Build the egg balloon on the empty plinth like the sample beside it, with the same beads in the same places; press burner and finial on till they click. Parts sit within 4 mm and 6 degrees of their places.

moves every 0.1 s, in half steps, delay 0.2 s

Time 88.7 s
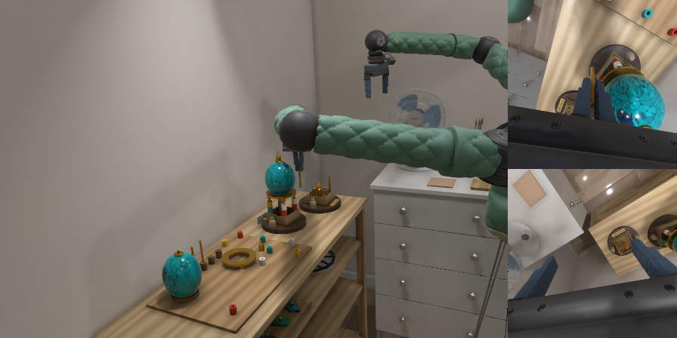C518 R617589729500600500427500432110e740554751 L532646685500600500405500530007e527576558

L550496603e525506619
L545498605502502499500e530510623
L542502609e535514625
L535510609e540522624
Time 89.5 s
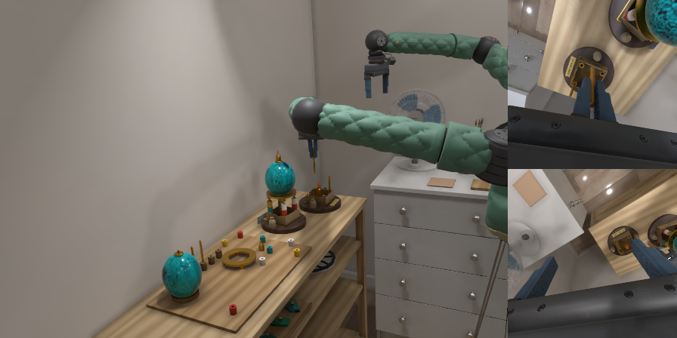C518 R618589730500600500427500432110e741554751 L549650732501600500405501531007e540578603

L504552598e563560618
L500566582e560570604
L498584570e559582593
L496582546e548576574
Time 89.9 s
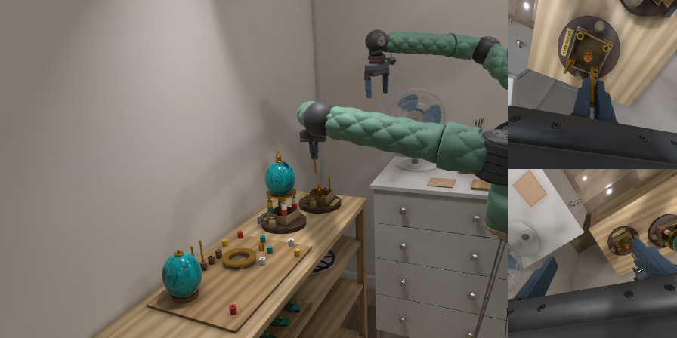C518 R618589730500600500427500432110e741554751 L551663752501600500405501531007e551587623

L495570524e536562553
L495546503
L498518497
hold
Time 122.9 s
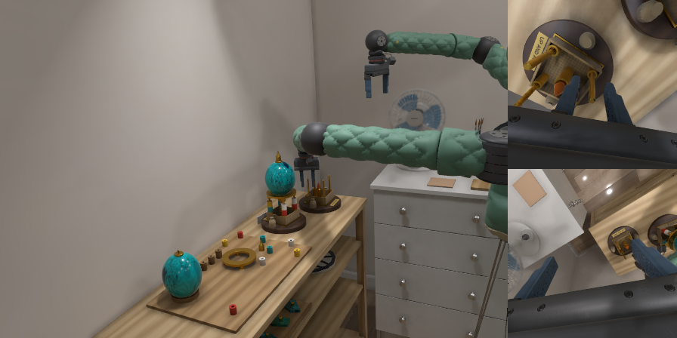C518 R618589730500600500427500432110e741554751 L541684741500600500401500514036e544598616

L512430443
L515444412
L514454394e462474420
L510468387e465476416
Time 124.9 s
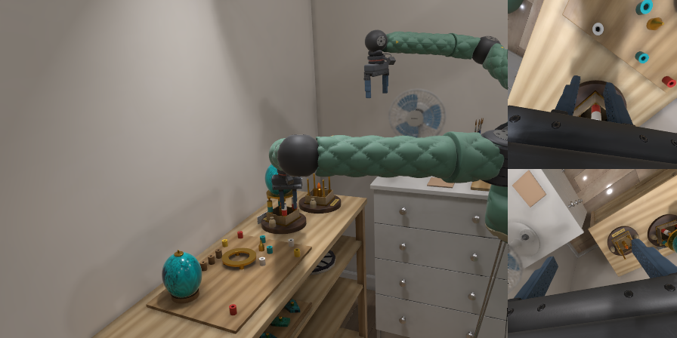C518 R617589729500600500427500432110e740554751 L510681659500600500401500514036e523593537

L410556486
L426554491
L451546498
L473532501
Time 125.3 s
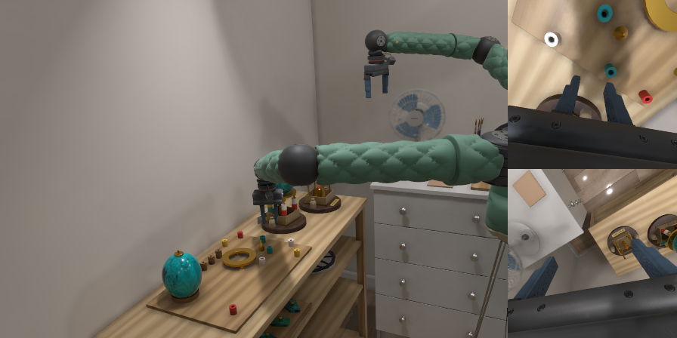C518 R617589729500600500427500432110e741554751 L491693655500600500401500514036e523599539

hold
L502498499e500504521
Le499502523
hold
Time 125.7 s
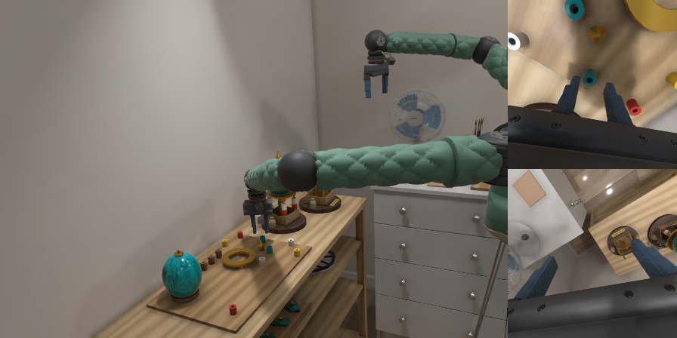C518 R617589729500600500427500432110e741554751 L486699655500600500401500514036e523601540

hold
L506510503e499506528
L510522506
L509528504
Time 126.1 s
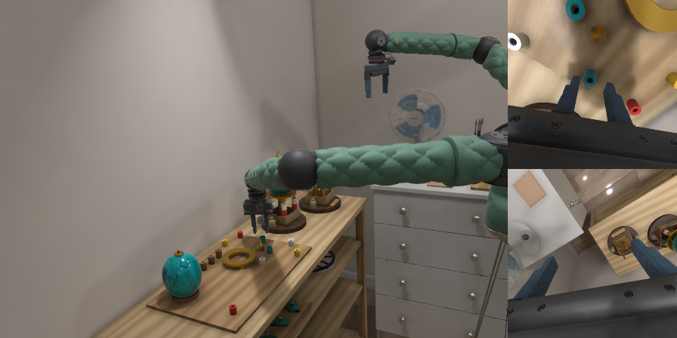C518 R617589729500600500427500432110e741554751 L486700656500600500401500514036e523601541

L505530502
L503524501
L503518501
hold
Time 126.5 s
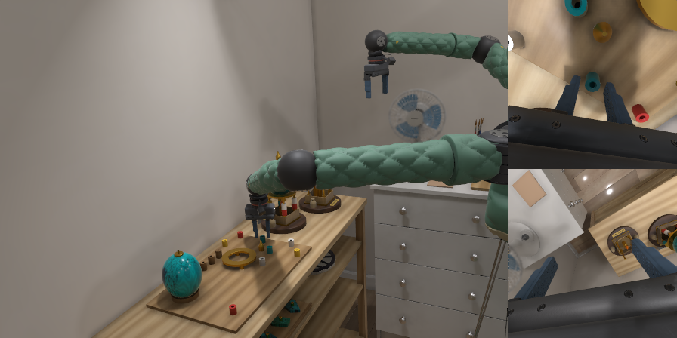C518 R617589729500600500427500432110e741554751 L487706656500600500401500514036e523603543

hold
hold
L503496498
hold
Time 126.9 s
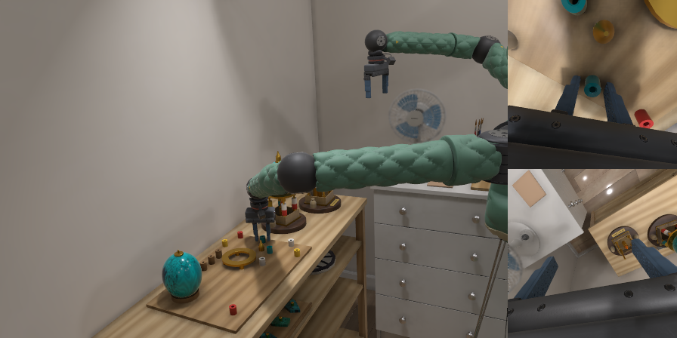C518 R617589729500600500427500432110e741554751 L487708656500600500401500514036e523604543

L504498500
hold
hold
hold
L503494501500500500481
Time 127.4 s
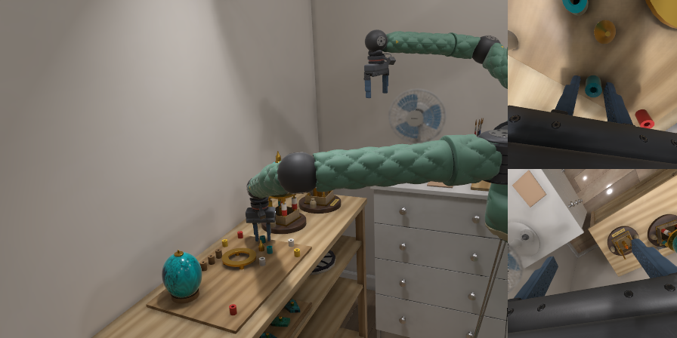C518 R617589729500600500427500432110e741554751 L487708656500600500401500514036e523604543

hold
hold
L503496498
L508484498
L515464498500500500494
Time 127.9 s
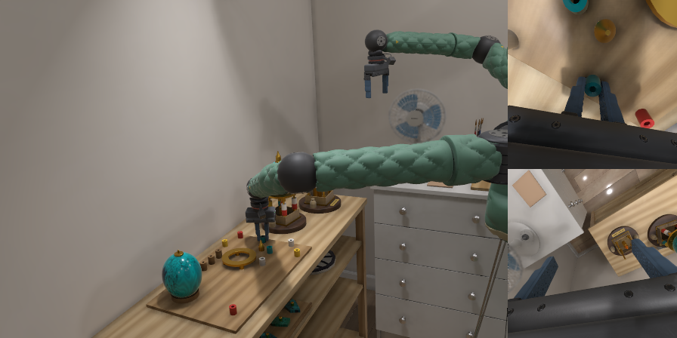C518 R617589729500600500427500432110e741554751 L487708656500600500401500514021e523604544

Re483506503 L538446499e501480502
L568436499e501472497
L593438503e502472495
L604444511e501478506
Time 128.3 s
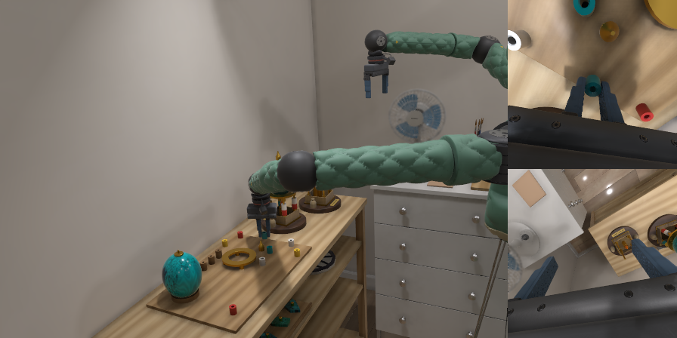C518 R617589729500600500427500432110e741554751 L492701656500600500401500514021e523599540

L608446522e501480518
L606452530e500484530
L604454538e500486546
L600454548e502480561
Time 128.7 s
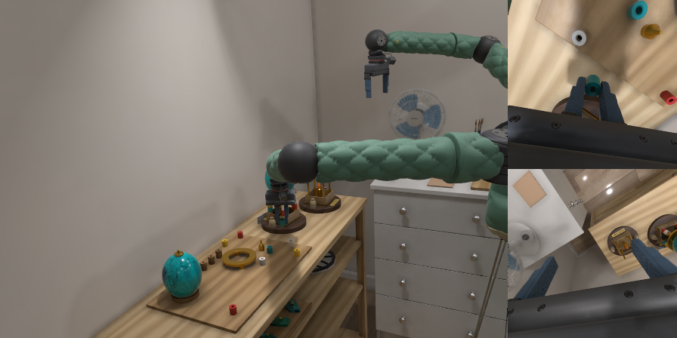C518 R617589729500600500427500432110e741554751 L516689660500600500401500514021e523593539

L594454558
L593456568
L584458572e508486592
L577458581e512482599
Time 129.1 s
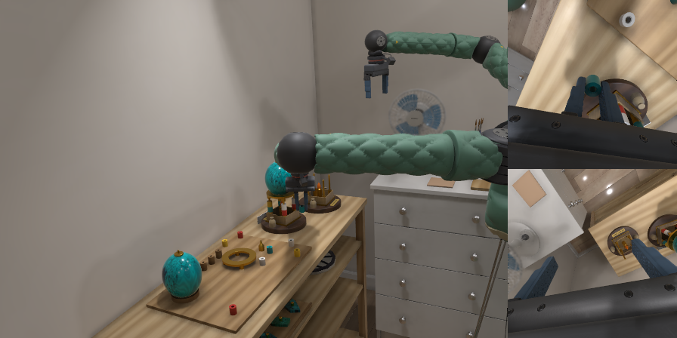C518 R617589729500600500427500432110e740554751 L532681670500600500401500514021e524589550

L568460590e515486606
L560464595502502499500e519494608
L552466602e524496613
L543470606e529500619
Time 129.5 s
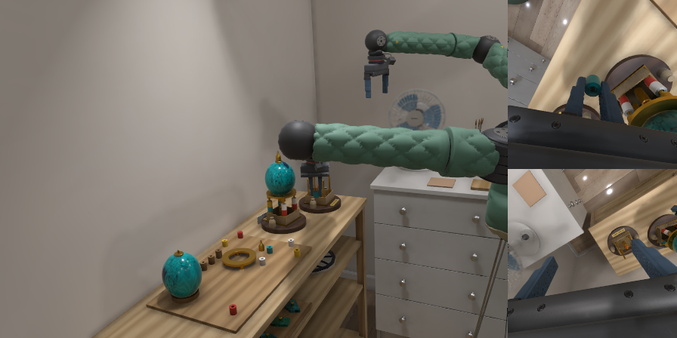C518 R617589729500600500427500432110e740554751 L547674687500600500401500514021e527585568

L535476609e534506618
L526480609e538512618
L519488608e542520616
L513498610e547526618
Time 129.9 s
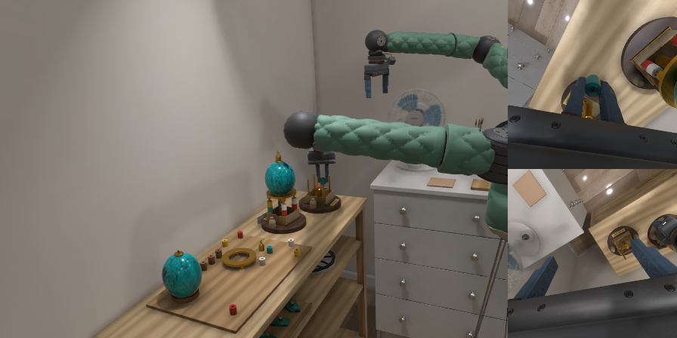C518 R617589729500600500427500432110e740554751 L555669709501600500401501514021e533583590

L509512594
L503526563
L498526529
L497514506
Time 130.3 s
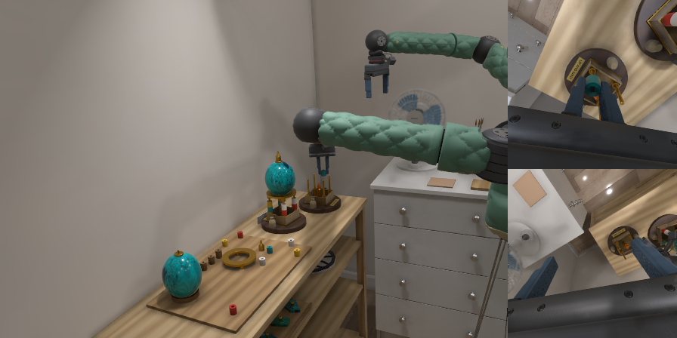C518 R618589730500600500427500432110e740554751 L558670730501600500401501515021e540587608

L499500498
hold
hold
hold
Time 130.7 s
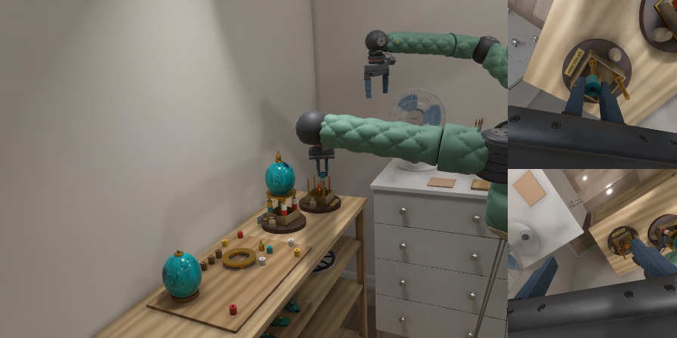C518 R617589729500600500427500432110e741554751 L557673733500600500401500514021e541588609

hold
L498498497
hold
L498496497
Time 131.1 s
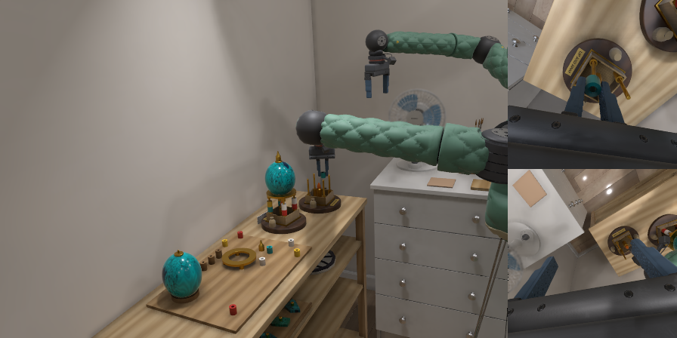C518 R618589730500600500427500432110e741554751 L557673733500600500401500515021e541589609

hold
hold
L500506496
L500514496
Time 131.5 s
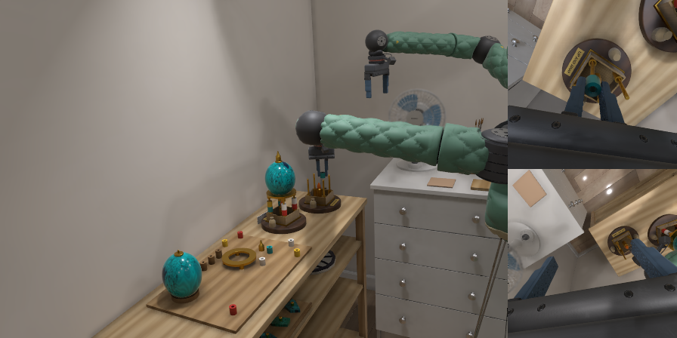C518 R618589729500600500427500432110e741554751 L557673733500600500401500514021e541589609

L500520496
L501520497
L501530497e509524520
L501542497
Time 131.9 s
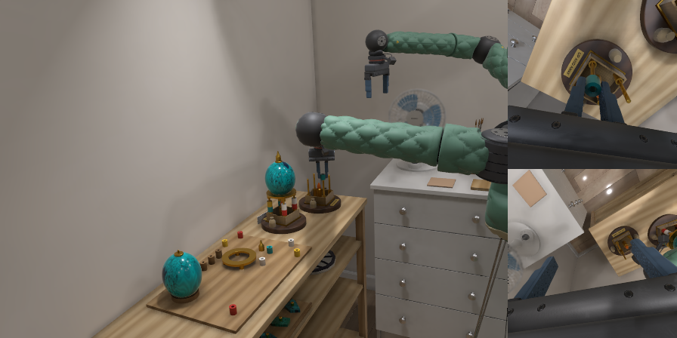C518 R618589730500600500427500432110e741554751 L557677733500600500401500514021e541591609

L501548497
L500552496
L498550497
L498548497
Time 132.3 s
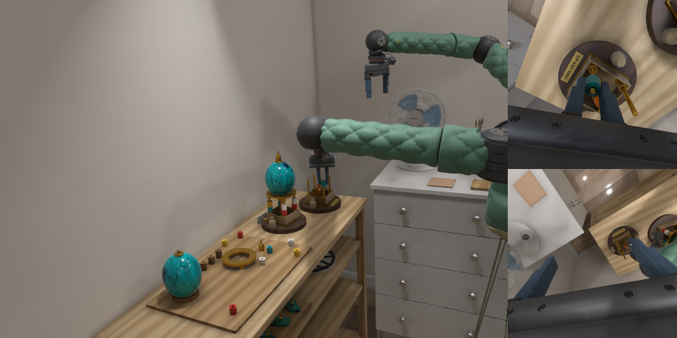C518 R618589730500600500427500432110e741554751 L557685733500600500401500515021e541596611

L498532497e511528519
L501518497
hold
hold
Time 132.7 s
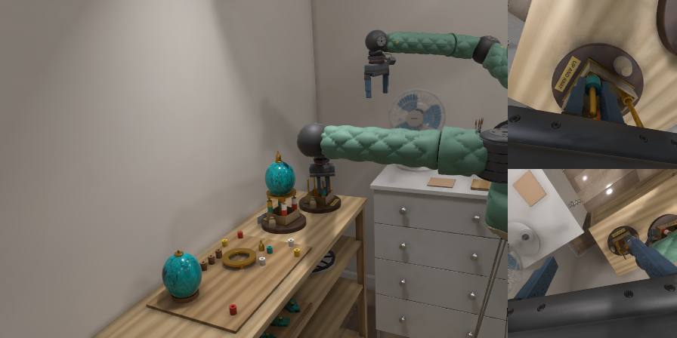C518 R617589730500600500427500432110e741554751 L557695733501600500401501514021e541599612

hold
hold
L501500497500500500515
hold
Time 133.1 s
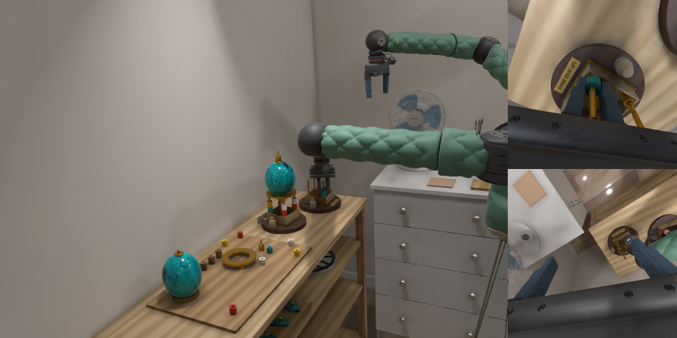C518 R618589730500600500427500432110e740554751 L557695733500600500401500514021e541599612

hold
hold
L500490496
L500470496
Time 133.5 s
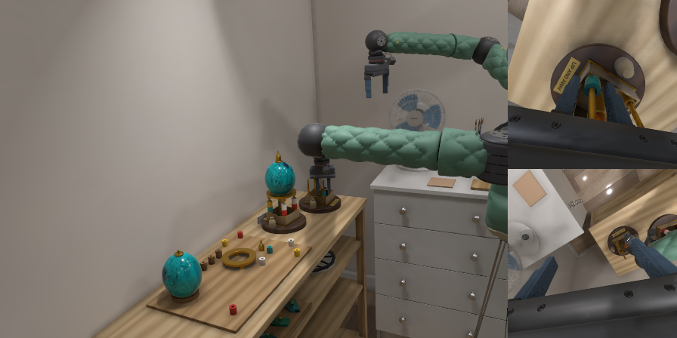C518 R618589730500600500427500432110e740554751 L557695733500600500401500514036e542600612

L501446497
L501418497e505474504
L499402494e505462504
L498408476500496500500e497462486
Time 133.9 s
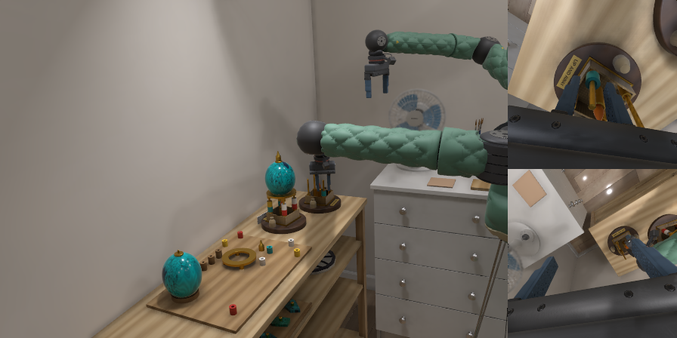C518 R618589730500600500427500432110e741554751 L557683733500600500401500514036e541595611

L494426453500492500500e486472467
L487446423500484500500e474476441
L477460401499478498500e467482424
L471474386499476498500e464488410
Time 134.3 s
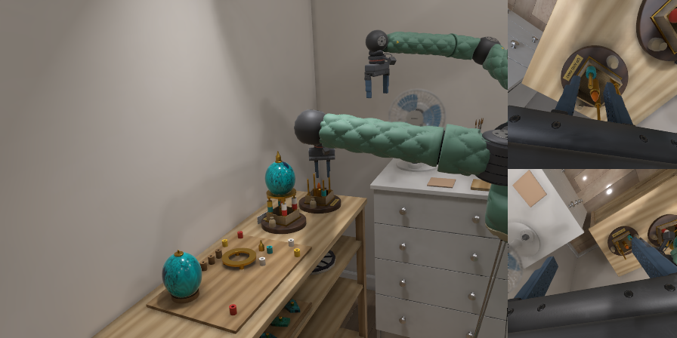C518 R618589730500600500427500432110e740554751 L556671724500600500400500509036e537585601

L465486384499476498500e466496407
L462494386500476500500e470502409
L459500393500476500500e475508413
L452506394498476501500e477510410
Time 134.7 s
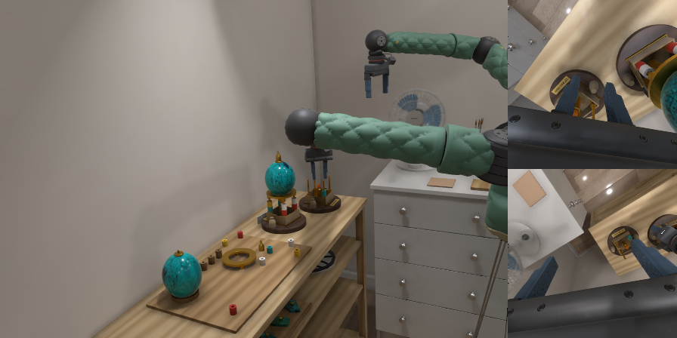C518 R617589729500600500427500432110e741554751 L549667702500600501400500492036e530581579

L448510394497476499500e481514412
L447516397499476498500e485518415
L441518398500474500500e487520411
L439522403500474500500e491522422
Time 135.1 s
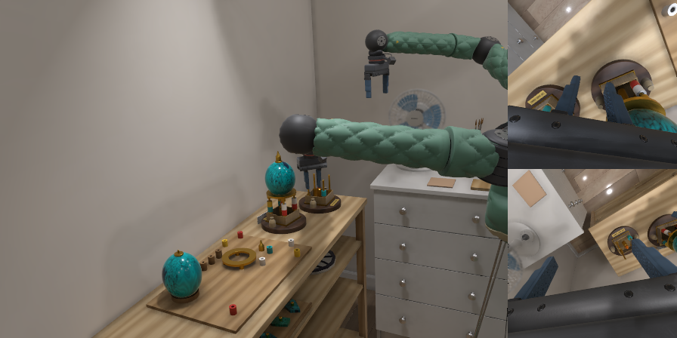C518 R617589729500600500427500432110e740554751 L538670680500600500403501475036e525582557

L438524409498476501500e494522428
L435530412498476501500e496526431
L431534413498476501500e498528435
L430536420500476500500e499530445
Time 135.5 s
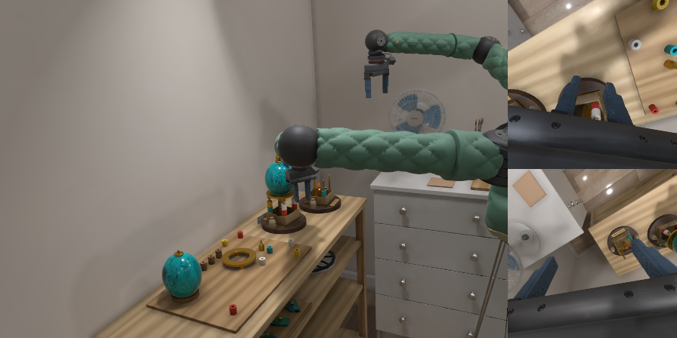C518 R617589729500600500427500432110e740554751 L523677659500600500410500456036e524586538

L428540424500476500500e501528449
L424546425500476500500e502528458
L424550430498476501500e501528470
L427552440498478501500e500530479
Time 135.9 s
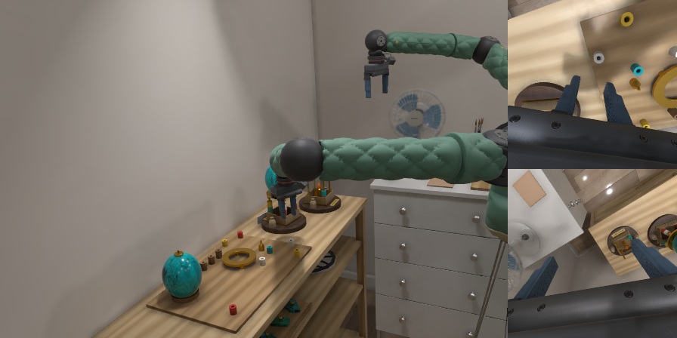C518 R617589729500600500427500432110e740555751 L510685645501600500418501443036e525591524

L430558445498482501500e499534489
L445554459500490500500e497526504
L466542476
L485522490
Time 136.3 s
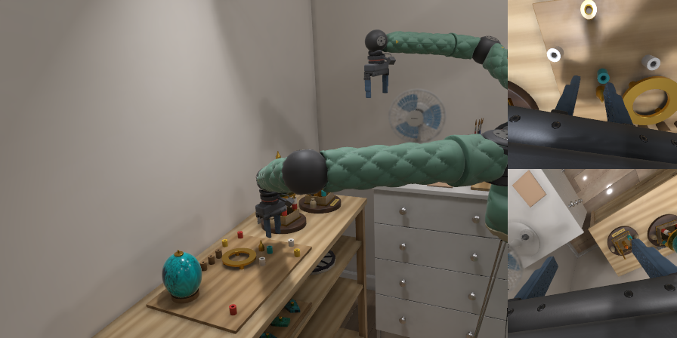C518 R617589729500600500427500432110e741555751 L495696634501600500426500433036e525596518

hold
hold
hold
hold
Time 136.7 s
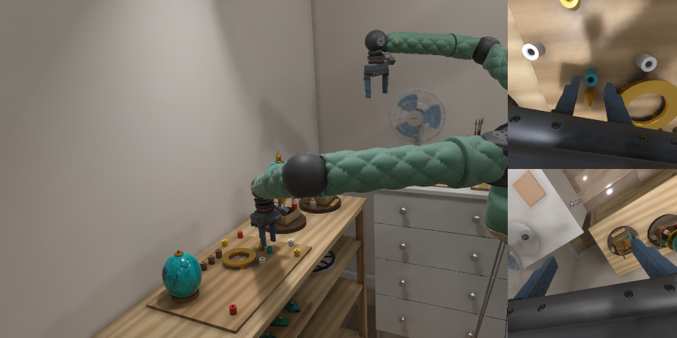C518 R617589729500600500427500432110e741555751 L493700632501600500426500433036e525598518

hold
L504496503
hold
L505494502
hold
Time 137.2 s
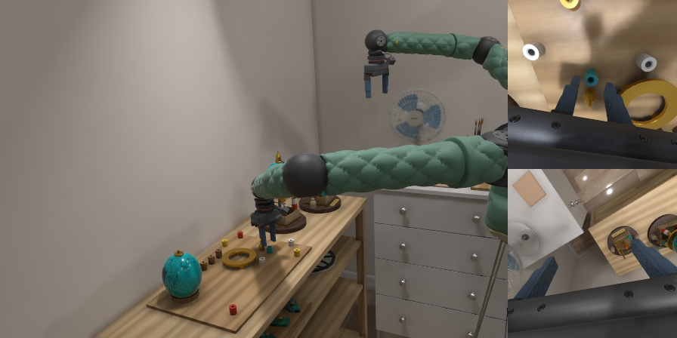C518 R617589729500600500427500432110e740555751 L493700633501600500426500433036e525598518

hold
hold
L502510499e494500526
L500522500501500502500
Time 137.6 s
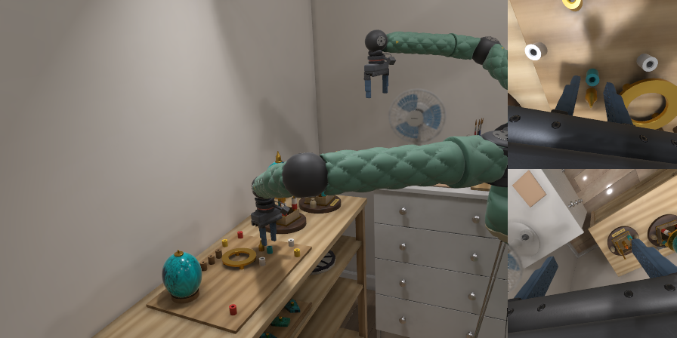C518 R617589729500600500427500432110e741555751 L494699633501600500426500433036e525597518

L501528502
L502530499
L503520501
L502516499
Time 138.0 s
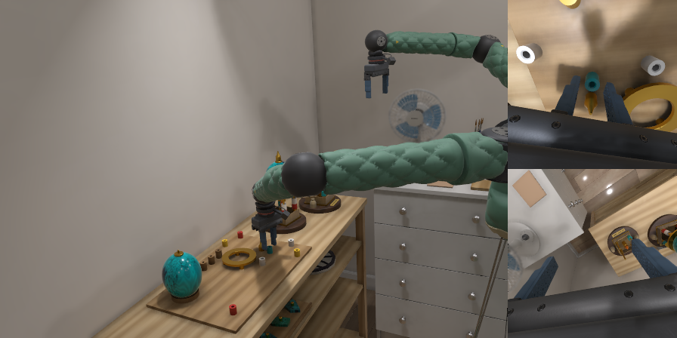C518 R617589729500600500427500432110e741553751 L493706633500600500426500433036e525598520

L503508498
hold
hold
hold
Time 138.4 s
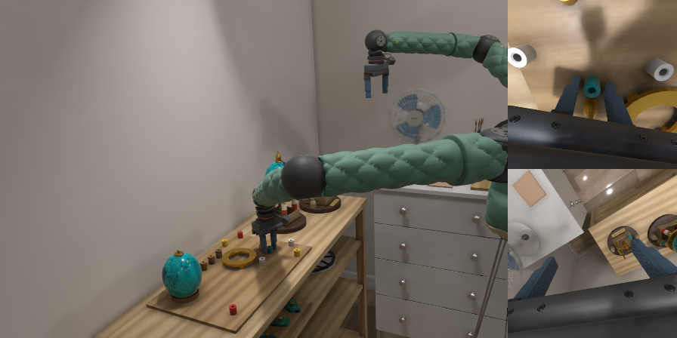C518 R617589729500600500427500432110e741553751 L493708633500600500426500433036e525600521

L503496501498500501481
hold
hold
hold
hold
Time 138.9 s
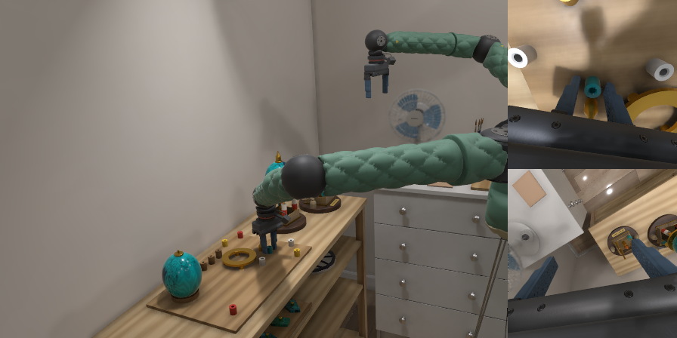C518 R617589729500600500427500432110e741553751 L493708633500600500426500433021e524600521

hold
L505484502500500500494
L513464507
L532448521
L556440540e497476531
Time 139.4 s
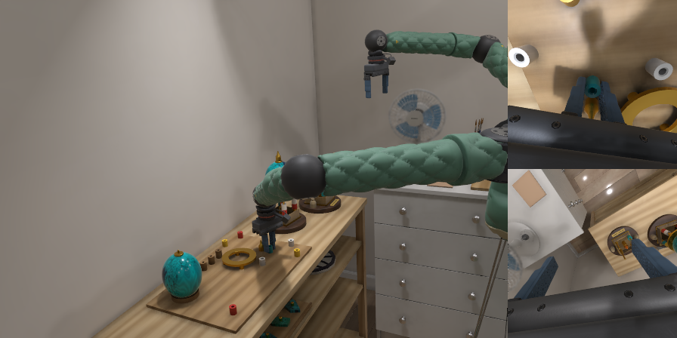C518 R617589729500600500427500432110e741553751 L494705634500600500426500433021e525599521

L574442555e495474549
L581442567500500500500e494478563
L581448572e493484570
L578454574e494482576
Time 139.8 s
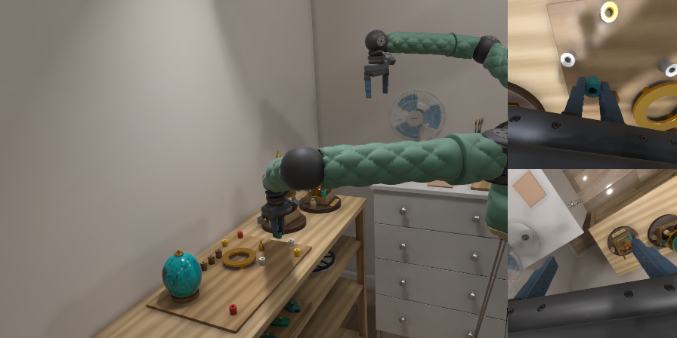C518 R617589729500600500427500432110e741554751 L507694644499600500426499433021e524593526

L577456576e496484583
L577458581e498484591
L573462581e500486591
L573460585e504486601
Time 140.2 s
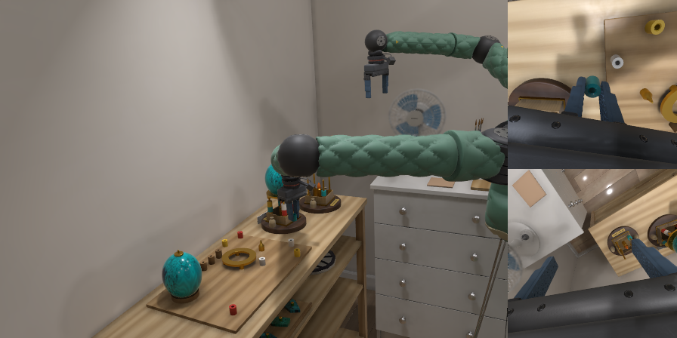C518 R617589729500600500427500432110e740554751 L522686659500600500426499433021e524589539

L570460589e506488602
L566462589e510488604
L565466592e514490607
L561466594e517494609
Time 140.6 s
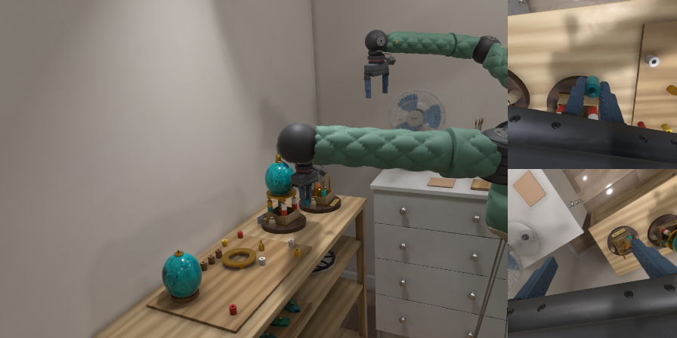C518 R617589729500600500427500432110e740554751 L538678680500600500426500433021e525584557

L557468594e522496609
L556468597e527498613
L552470597e530502611
L551472600e534504611
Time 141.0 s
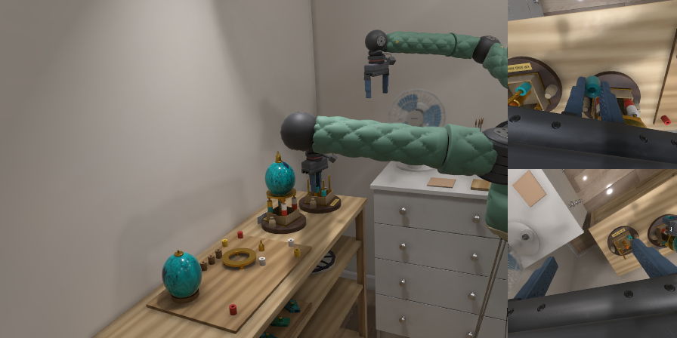C518 R617589729500600500427500432110e740554751 L548673697500600499426499433021e529581576

L549478601e539508611
L546478603e544510613
L542482605
L537488603
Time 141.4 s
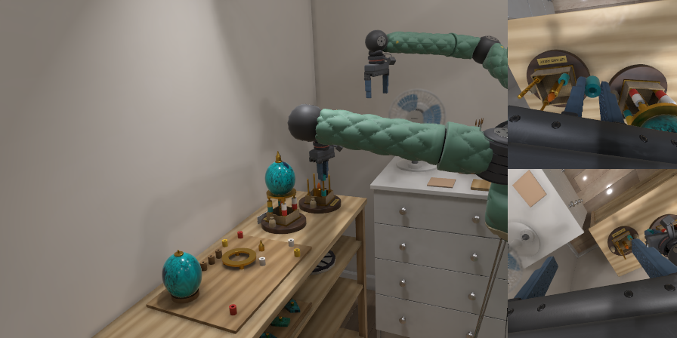C518 R617589729500600500427500432110e741554751 L558668719500600500426500433021e536580597

L533496605e559530614
L529504605e564536615
L522518584e557540594
L513532557
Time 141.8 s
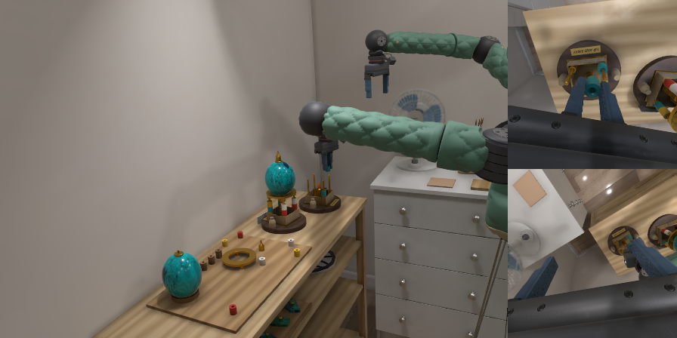C518 R618589730500600500427500432110e741554751 L565668743500600499426500433021e547583617

L502528524
L498514505
hold
hold
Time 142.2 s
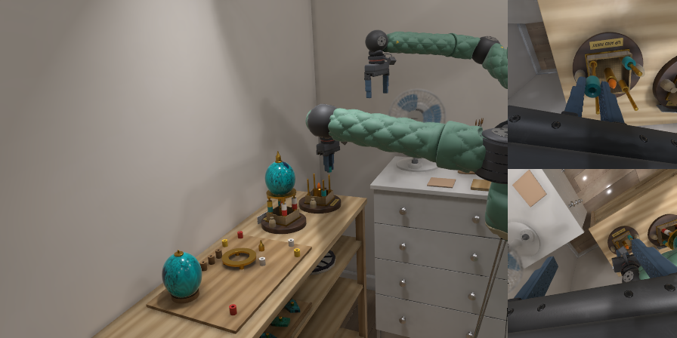C518 R617589730500600500427500432110e740553751 L566673749500600500426500433021e551588625

hold
hold
hold
L497498495
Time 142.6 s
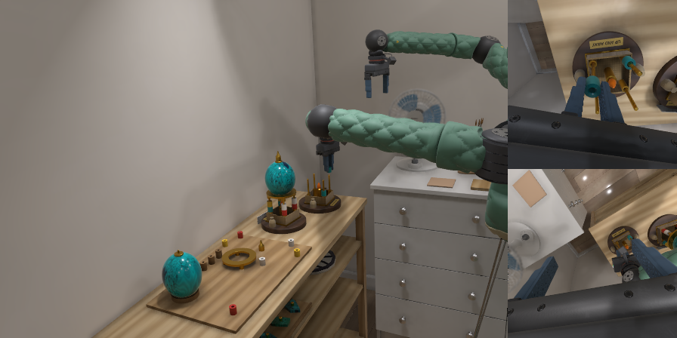C518 R618589730500600500427500432110e741554751 L566673749500600500426500433021e552588625

hold
hold
hold
hold
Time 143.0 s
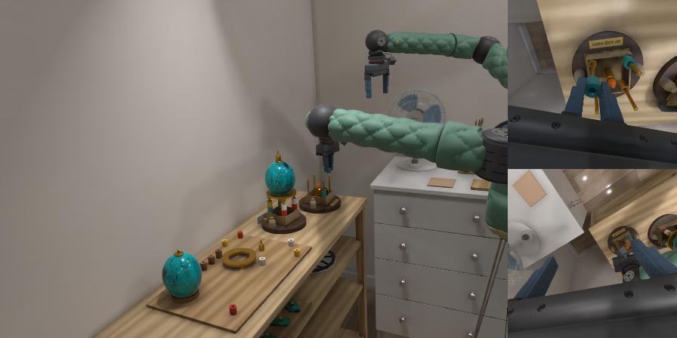C518 R618589729500600500427500432110e740554751 L566673749500600500426500433021e551588625

L501504497
L501512497
L500518496
L500520496
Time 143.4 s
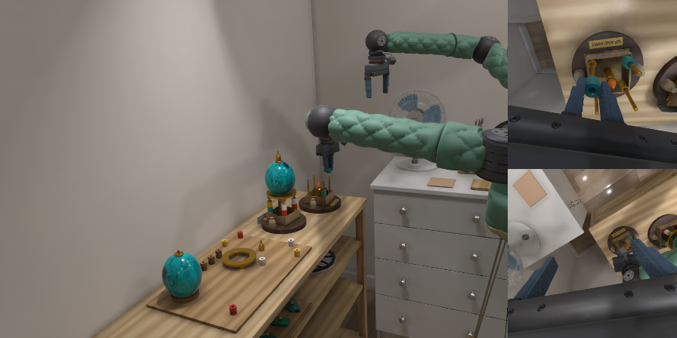C518 R618589730500600500427500432110e741554751 L566675749500600500426500433021e551589625

L500532496
L501544497e514540524
L501548497e515542526
L501548497e513540520
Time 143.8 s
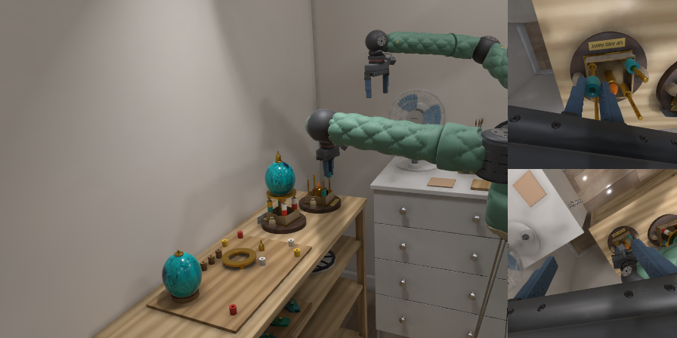C518 R618589729500600500427500432110e740554751 L566683748500600500426500433021e551592626

L503550496
L500546496
L501534497
L499516498
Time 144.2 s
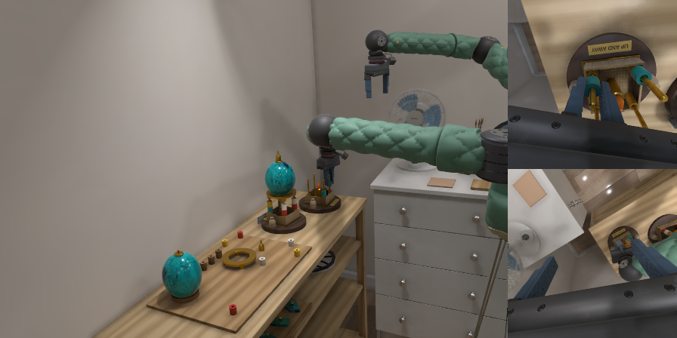C518 R618589730500600500427500432110e740554751 L566693748500600500426500433021e552598627

hold
L500500496
hold
hold
